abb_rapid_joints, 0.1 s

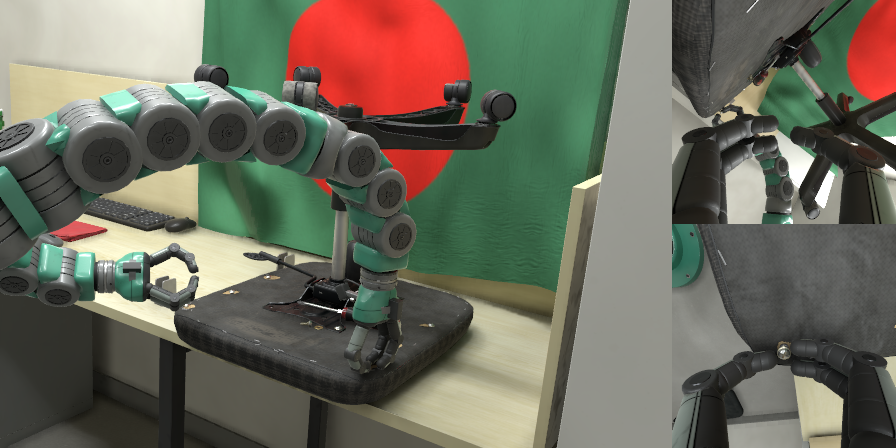R joints 20 20 9 12 -10 24 -17, 650 -592 67, 0 0 -100, 96 -27 0, 12, tips 0 -15 129, 12 14 131, -12 14 130. L joints -9 17 -30 29 6 -30 -101, 680 -235 152, 58 -82 1, 58 42 70, 11, tips 0 15 130, 12 -13 131, -12 -14 131. Camera -406 -931 591, 90 36 -25, 39 -92 7
T_ROB_R: MoveAbsJ [20.3,19.7,8.9,12.0,-9.5,24.1,-16.9], vmax, fine, tool0;
T_ROB_R: g_MoveTo 12.2;
T_ROB_R: Set_thumb [0.0,-15.4,129.3];
T_ROB_R: Set_index [11.5,14.1,130.7];
T_ROB_R: Set_middle [-11.5,13.8,130.3];
T_ROB_L: MoveAbsJ [-9.1,16.7,-29.6,29.4,5.7,-30.3,-100.6], vmax, fine, tool0;
T_ROB_L: g_MoveTo 11.0;
T_ROB_L: Set_thumb [0.0,14.7,129.7];
T_ROB_L: Set_index [11.5,-13.3,130.5];
T_ROB_L: Set_middle [-11.5,-13.5,131.0];

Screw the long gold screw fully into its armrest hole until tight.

T_ROB_R: MoveAbsJ [21.6,19.9,7.8,11.8,-8.3,24.2,-48.1], vmax, fine, tool0;
T_ROB_R: g_MoveTo 12.4;
T_ROB_R: Set_thumb [0.0,-14.8,128.6];
T_ROB_R: Set_index [11.5,13.9,130.8];
T_ROB_R: Set_middle [-11.5,13.5,129.8];
T_ROB_L: g_MoveTo 10.9;
T_ROB_L: Set_thumb [0.0,14.8,129.7];
T_ROB_L: Set_index [11.5,-13.6,130.7];
T_ROB_L: Set_middle [-11.5,-13.6,130.9];
